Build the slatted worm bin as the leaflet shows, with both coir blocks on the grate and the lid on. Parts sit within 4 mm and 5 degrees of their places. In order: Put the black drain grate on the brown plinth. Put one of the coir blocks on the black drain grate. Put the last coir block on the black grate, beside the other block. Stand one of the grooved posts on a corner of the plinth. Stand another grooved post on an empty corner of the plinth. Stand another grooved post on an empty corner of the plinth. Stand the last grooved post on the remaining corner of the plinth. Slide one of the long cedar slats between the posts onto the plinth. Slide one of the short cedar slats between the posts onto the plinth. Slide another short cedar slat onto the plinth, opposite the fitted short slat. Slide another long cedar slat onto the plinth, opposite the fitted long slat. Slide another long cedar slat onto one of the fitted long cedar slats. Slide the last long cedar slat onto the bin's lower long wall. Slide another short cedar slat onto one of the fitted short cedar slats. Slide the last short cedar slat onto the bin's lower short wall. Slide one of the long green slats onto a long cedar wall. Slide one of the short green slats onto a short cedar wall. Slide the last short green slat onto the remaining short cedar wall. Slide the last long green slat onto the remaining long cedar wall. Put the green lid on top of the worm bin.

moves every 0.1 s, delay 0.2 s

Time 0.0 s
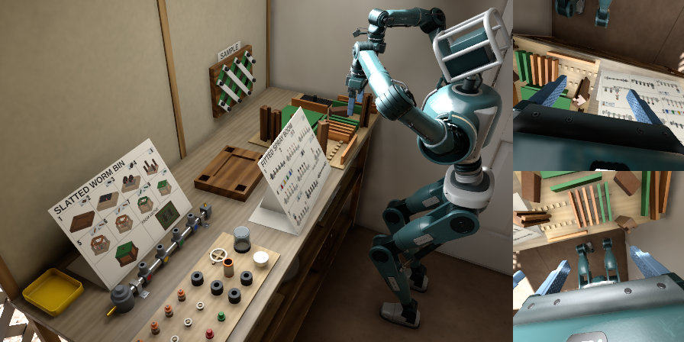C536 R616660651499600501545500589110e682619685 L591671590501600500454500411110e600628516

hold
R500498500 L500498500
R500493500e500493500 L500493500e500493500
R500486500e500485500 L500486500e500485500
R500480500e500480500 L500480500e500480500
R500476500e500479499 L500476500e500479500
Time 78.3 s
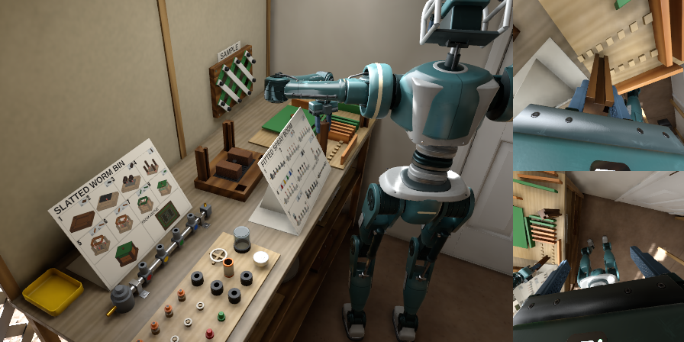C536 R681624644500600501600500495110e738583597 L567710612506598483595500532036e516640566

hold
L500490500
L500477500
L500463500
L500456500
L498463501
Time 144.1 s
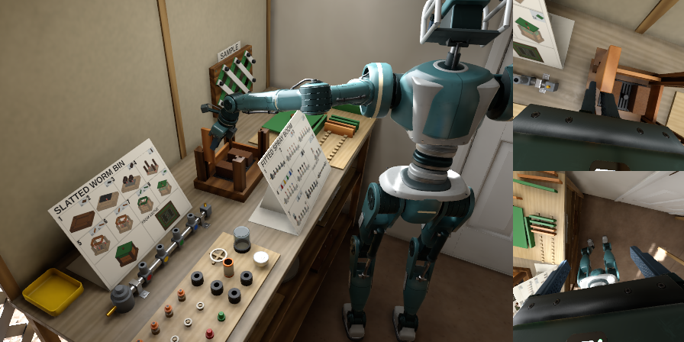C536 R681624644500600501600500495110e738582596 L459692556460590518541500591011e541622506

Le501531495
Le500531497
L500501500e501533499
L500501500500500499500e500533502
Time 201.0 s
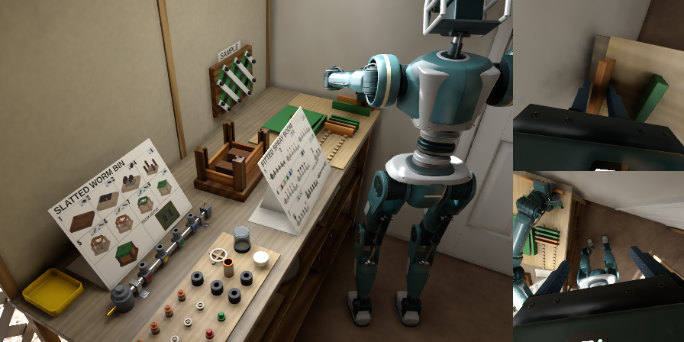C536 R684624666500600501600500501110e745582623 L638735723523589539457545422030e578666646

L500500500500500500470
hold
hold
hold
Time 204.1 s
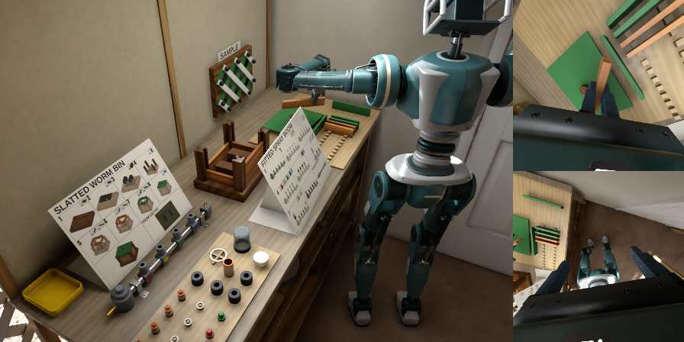C536 R684624666500600501600500501110e745582623 L561705669496596526520527406011e526642590

L458491470496489499500
L457491470496489499500
L458490471497488499500e502496468
L458490471497488499500e504497469
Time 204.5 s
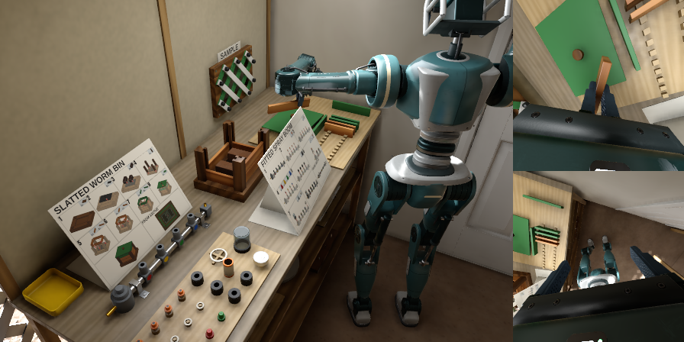C536 R684624666500600501600500501110e745582623 L542701656493598521536522409011e525637573

L458491471497489499500
L458491470497489498500
L459490470497488498500
L458490470497488499500
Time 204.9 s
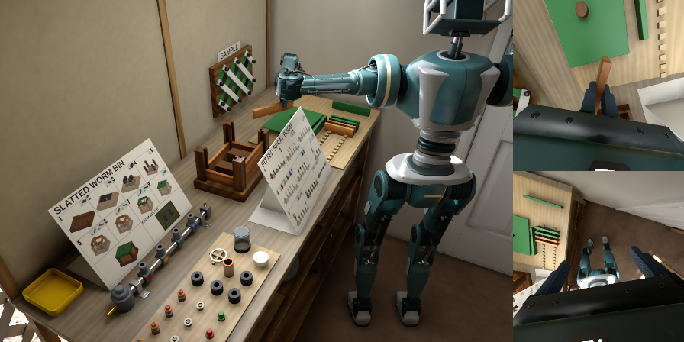C536 R684624666500600501600500501110e745582623 L524697643492599515552517416011e527635560

L458490470497489499500
L459491471497489498500
L459491471498488498500e502500494
L458490470498488498500e501503496
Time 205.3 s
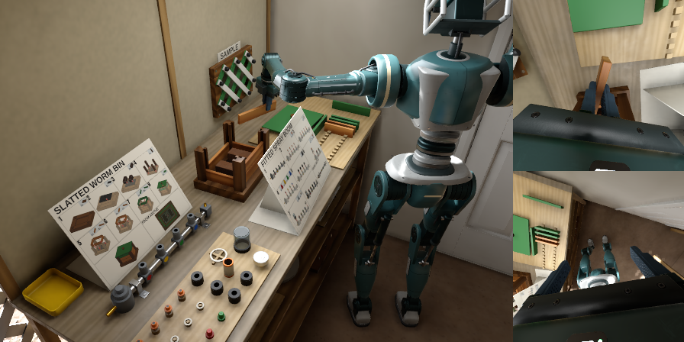C536 R684624666500600501600500501110e745582623 L506692630493599510566512426011e529633552

L458490471498489498500
L458490471497489498500
L459491471497489498500
L459491471498488498500
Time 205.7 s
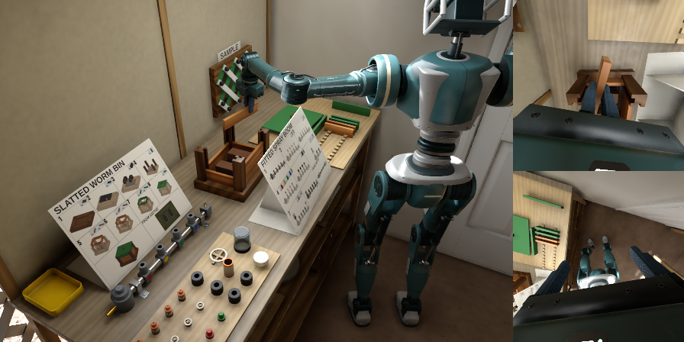C536 R684624666500600501600500501110e745582623 L488688617496600506578507438011e530633550

L459491472498489498500
L466496477498491499500
L475502483498493499500
L486505491499496500500
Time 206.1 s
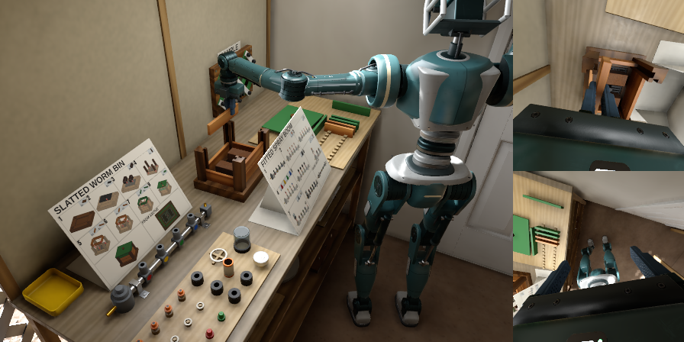C536 R684624666500600501600500501110e745582623 L470684604500600503588502453011e528633556

L494507496
L498508499
L499509499
L500509500
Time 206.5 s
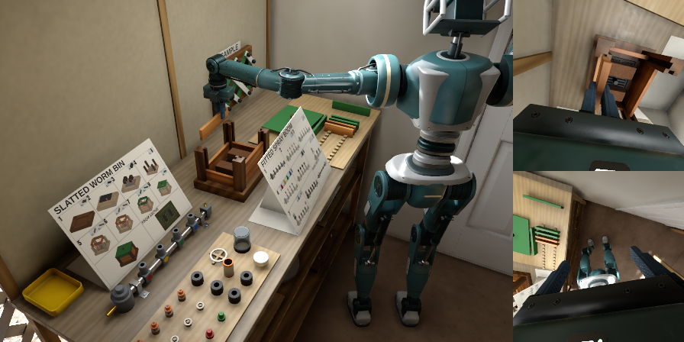C536 R684624666500600501600500501110e745582623 L462686599500600501591500459011e527633560

L500508500
L500505501
hold
L500501500
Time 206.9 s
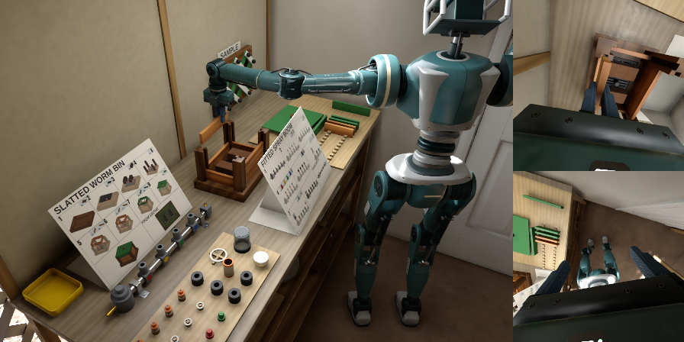C536 R684624666500600501600500501110e745582623 L462690599500600501591500459011e527634560

hold
hold
hold
L500504500
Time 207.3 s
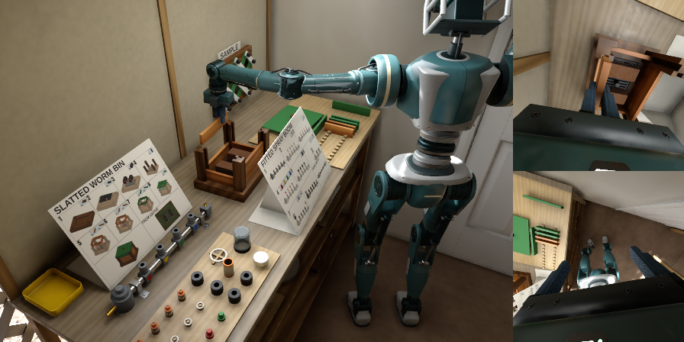C536 R684624666500600501600500501110e745582623 L462690599500600501591500459011e527634560

L500508499499499500500
L500509499
L500508500e500504500
L500509500e500505500
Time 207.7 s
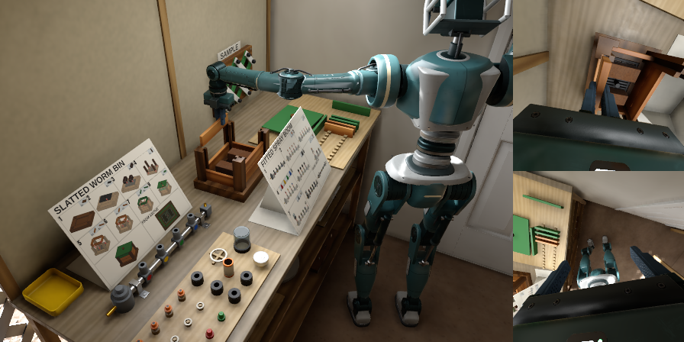C536 R684624666500600501600500501110e745582623 L462693599500600501591500459011e527634561

L500512500
L500516500
L500521500
L500528500
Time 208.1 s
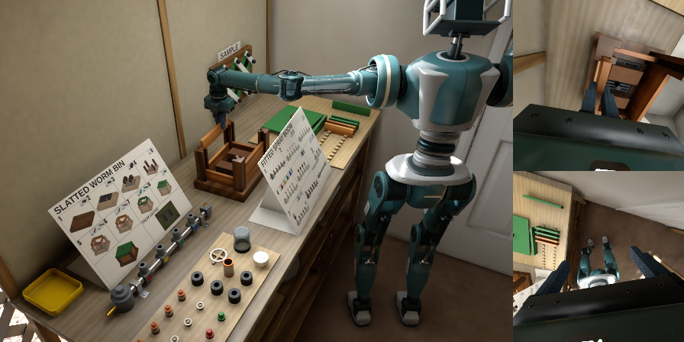C536 R684624666500600501600500501110e745582623 L462697599500600501591500460011e527636561

L500531500
L500528500
L500522500
L500514500
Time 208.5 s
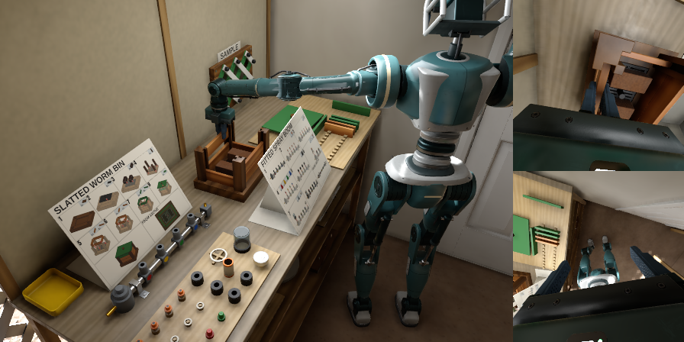C536 R684624666500600501600500501110e745582623 L462710599500600501591500460011e526637563

L500509500
L500505499
L500503500
hold
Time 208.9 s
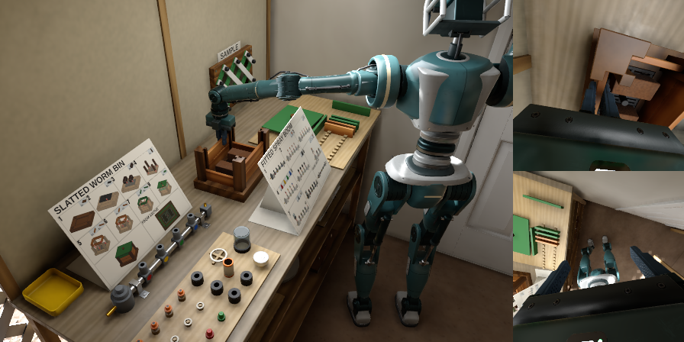C536 R684624666500600501600500501110e745582623 L462716599500600501592500460011e526638566

hold
hold
L500501500500500500510
L500501500500500500509
hold
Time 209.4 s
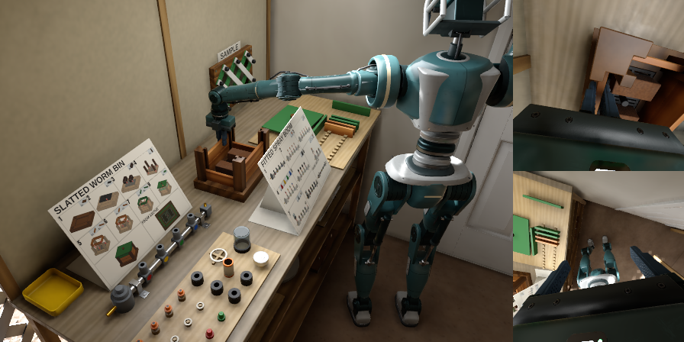C536 R684624666500600501600500501110e745582623 L462716599500600501592500460011e526638566

hold
L500494500
L500484500
L502474500
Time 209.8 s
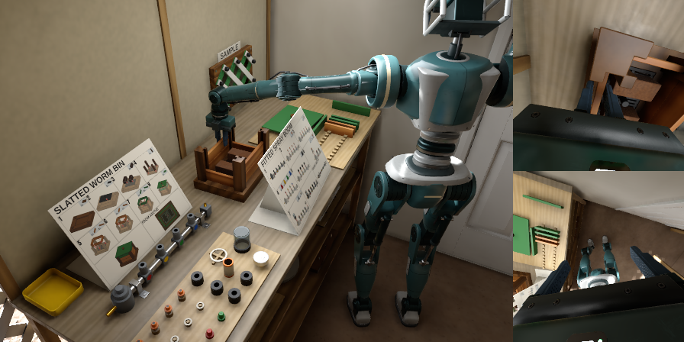C536 R684624666500600501600500501110e745582623 L462717599500600501592500460020e526639566

L506467502500498500500e502495485
L512465506500496500500e504495482
L520468510500493500500
L528477513500490500500
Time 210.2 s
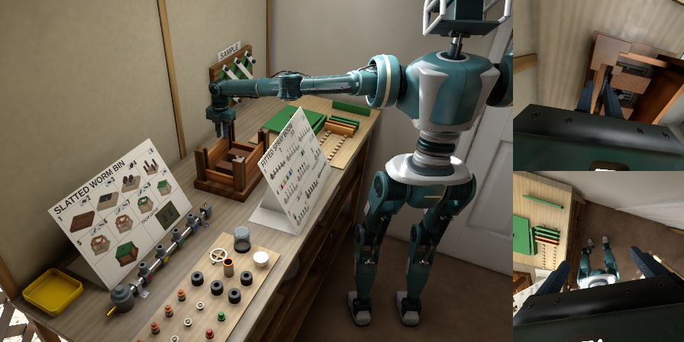C536 R684624666500600501600500501110e745582623 L463706599500600501592500461020e527636561

L536489517500488499500
L542499520500486499500
L545505522500485499500e505498487
L547508522500484499500e503499492
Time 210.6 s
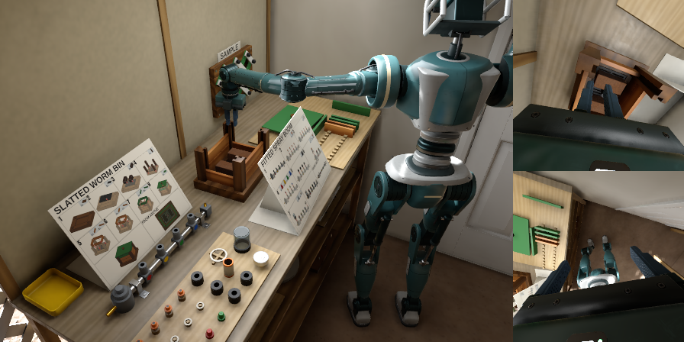C536 R684624666500600501600500501110e745582623 L475696605500600501596500474020e529633553

L546509522500484500500e502499495
L546509522500484500500e500499500
L546508522501484499500e499499503
L546509522501484499500e497502508
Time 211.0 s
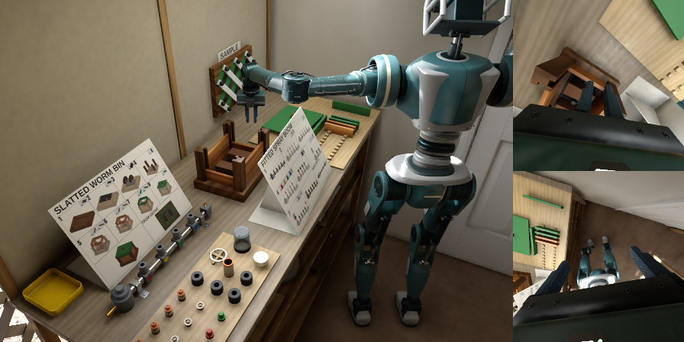C536 R684624666500600501600500501110e745582623 L495699614500600500600500497020e531632549

L546509522500484499500
L546508523500484499500
L546509522500484500500
L546509522500484500500
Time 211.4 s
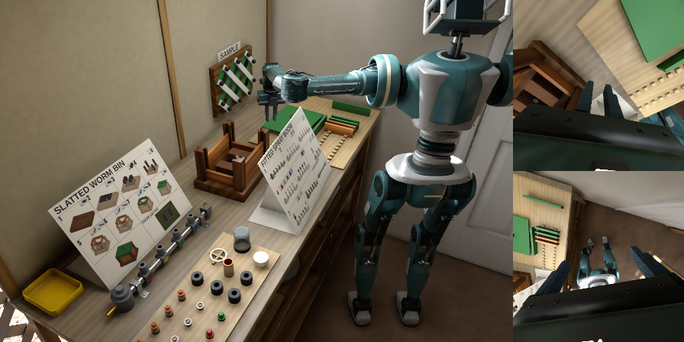C536 R684624666500600501600500501110e745582623 L515702624500600500598500521020e529632552

L546508522500484499500
L546508522500484499500
L546509522500484500500
L546509522500484500500
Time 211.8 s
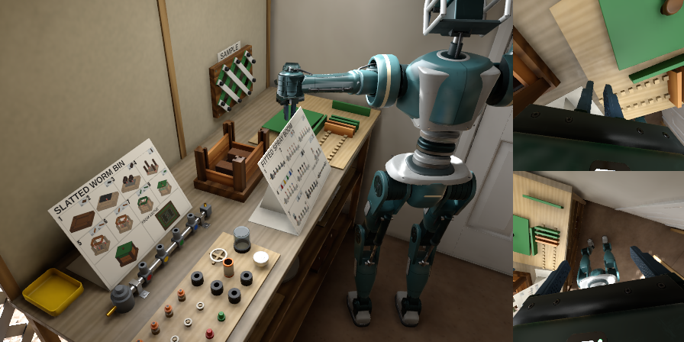C536 R684624666500600501600500501110e745582623 L535706634500600500590500544020e527634561

L545508522500484500500
L546508522500484500500
L547509522501484500500
L546509522501484500500
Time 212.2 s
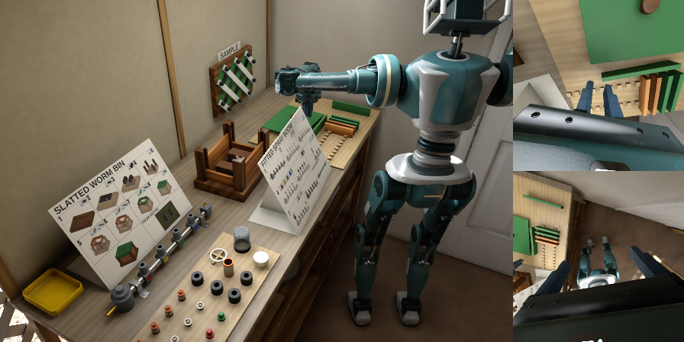C536 R684624666500600501600500501110e745582623 L555710643500600499577500564020e525638577

L545508522500484500500
L542509521500485499500e514511545
L538512518500487499500e514510538
L527512513500491500500
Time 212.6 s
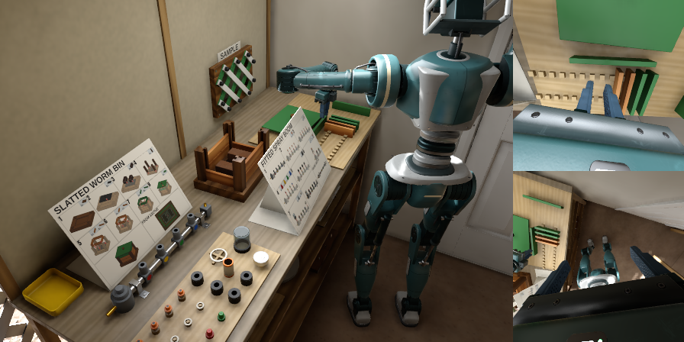C536 R684624666500600501600500501110e745582623 L576714653500600500560500580020e528646597

L515512507500495500500
L505511503
L502510500
L501509500
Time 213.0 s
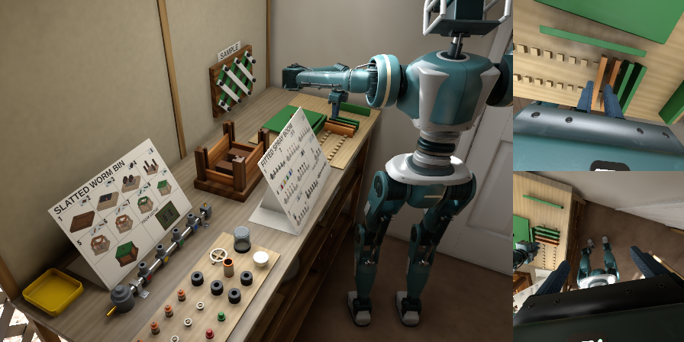C536 R684624666500600501600500501110e745582623 L588719659500600499548501588020e533650610

L500508500
L499507500
L499504500
L500502500
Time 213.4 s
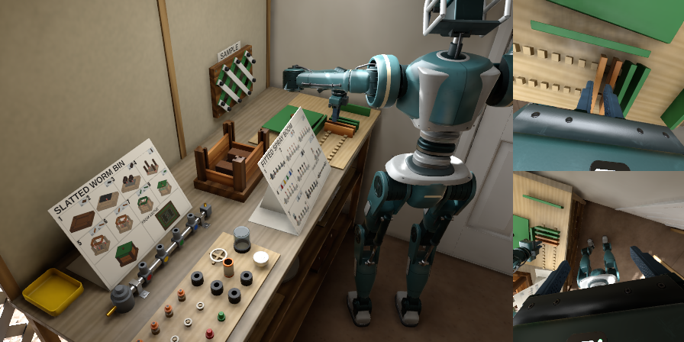C536 R684624666500600501600500501110e745582623 L588723659501600499547500588020e534651611

hold
hold
hold
L500504500
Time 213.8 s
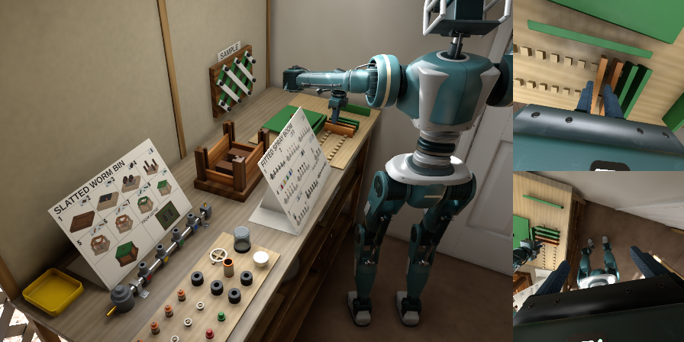C536 R684624666500600501600500501110e745582623 L588724659501600499547500588020e534652611

L501508499
L501514499
L500517500
L500517500
L500515500
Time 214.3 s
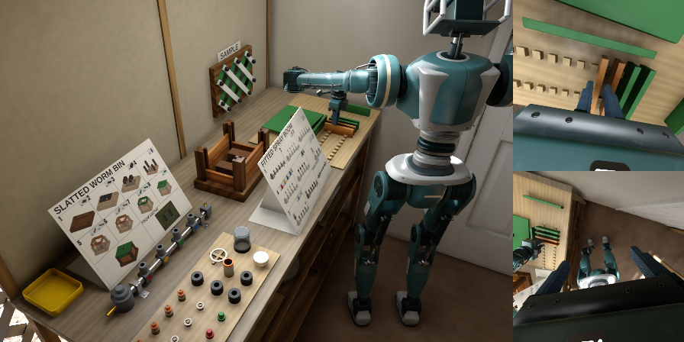C536 R684624666500600501600500501110e745582623 L588728659501600499547500588020e534653611

L500510500
L500506500
hold
hold
